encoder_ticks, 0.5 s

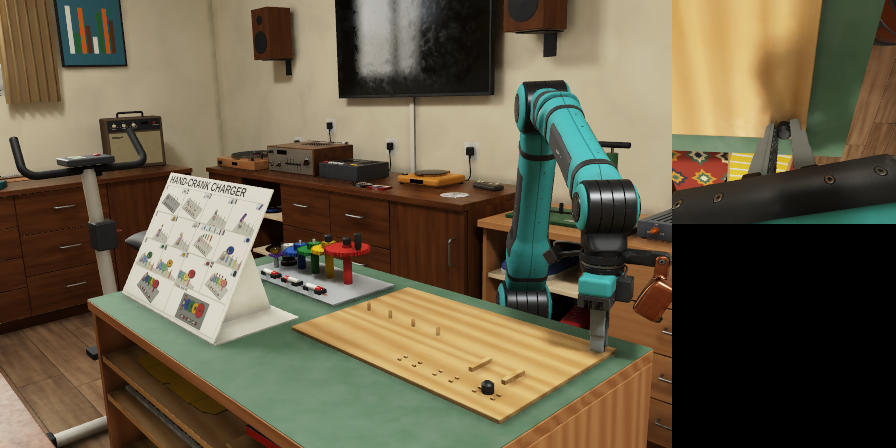R joints -46 15 94 0 71 -63, 573 528 24, 0 0 -100, -94 -33 0, 17. Camera 1467 1043 446, -58 -79 -22, -80 60 -4
1527,2219,3112,2049,2856,1327,17

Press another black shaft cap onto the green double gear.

1598,2153,3167,2050,2867,1256,0
